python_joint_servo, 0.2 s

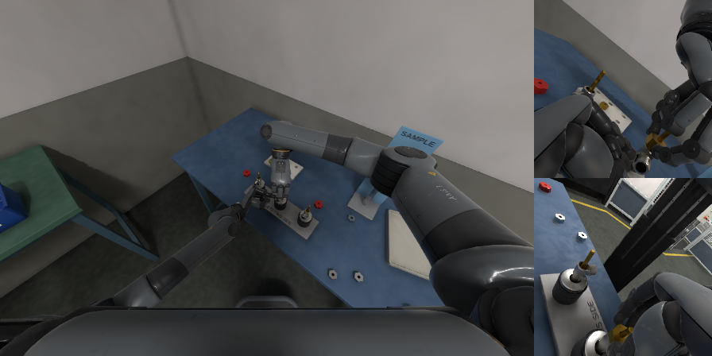R joints 68 28 -72 71 106 -100 -121, 512 -60 125, 0 0 -100, -100 7 0, 21, tips 17 28 124, 25 66 125, 6 66 125, -13 40 66. L joints 2 29 -43 101 58 -5 45, 504 -22 85, 9 -96 -25, -100 -9 0, 0, tips 23 -44 81, 23 -47 124, 6 -44 75, -13 -40 67. Torso joints 798. Base. Head 0 52. Camera 125 0 696, 62 0 -79, 0 -100 0
right.servo_j([1.186, 0.489, -1.262, 1.233, 1.858, -1.740, -2.114])
right.gripper.move(0.021)
right.move_thumb(0.017, 0.028, 0.124)
right.move_index(0.025, 0.066, 0.125)
right.move_middle(0.006, 0.066, 0.125)
right.move_ring(-0.013, 0.040, 0.066)
left.servo_j([0.038, 0.500, -0.755, 1.756, 1.014, -0.087, 0.779])
left.gripper.move(0.000)
left.move_thumb(0.023, -0.044, 0.081)
left.move_index(0.023, -0.047, 0.124)
left.move_middle(0.006, -0.044, 0.075)
left.move_ring(-0.013, -0.040, 0.067)
torso.move(0.798)
base.move(0.000, 0.000, 0.000)
head.move(0.000, 0.907)

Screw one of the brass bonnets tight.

right.gripper.move(0.005)
right.move_thumb(0.018, 0.031, 0.123)
right.move_index(0.024, 0.061, 0.124)
right.move_middle(0.006, 0.063, 0.124)
left.move_thumb(0.023, -0.044, 0.080)
left.move_index(0.023, -0.048, 0.124)
